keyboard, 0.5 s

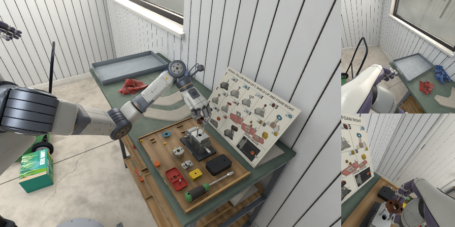R 129 549 645, 18 98 -5, 53 -14 -83, 26, tips 15 26 124, 24 66 125, 6 66 125, -10 42 56, -22 41 51. L -706 302 927, 76 64 8, 19 -11 -98, 96, tips 15 12 123, 21 -106 124, 4 -106 125, -13 -107 122, -28 -104 102. Camera 739, 0 63 78, 100 0 0

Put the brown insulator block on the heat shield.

R> a1 f3 s3 e1 x14
